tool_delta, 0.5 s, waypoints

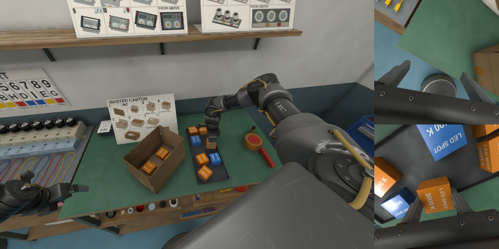R 155 703 532, 8 100 0, 6 0 100, 57. L -447 559 167, -6 94 32, 88 -10 46, 110. Base. Head -29 45. Camera 761, 0 71 70, 100 0 0

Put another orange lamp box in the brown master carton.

R549455356502500520491 L499500499500500500500 B500500500
